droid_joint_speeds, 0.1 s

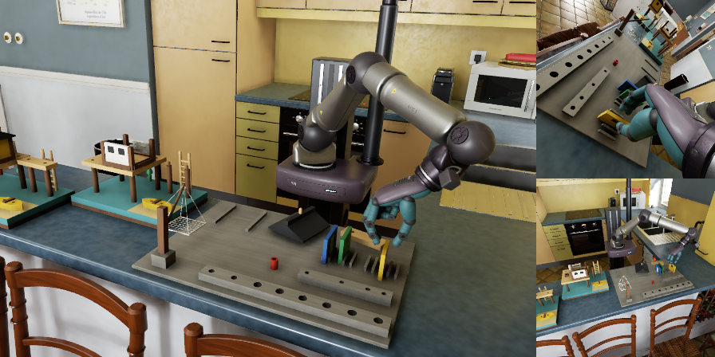R joints -41 51 4 50 -31 103 131, 534 309 87, 0 0 -100, 5 -100 0, 22, tips 15 28 124, 24 65 125, 6 65 125, -10 40 66, -21 39 59. Torso joints 643. Base. Camera 1315 393 496, -85 -37 -36, -41 91 3

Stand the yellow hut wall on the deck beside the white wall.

[0.00, 0.02, -0.01, 0.10, 0.01, -0.11, 0.06, 0.77, 0.000, 0.000, 0.000, 0.000, 0.000, 0.000, 0.000, 0.000, 0.000, 0.000, 0.000, 0.000, 0.000, 0.000, 0.000, 0.000, 0.000, 0.000, 0.00]
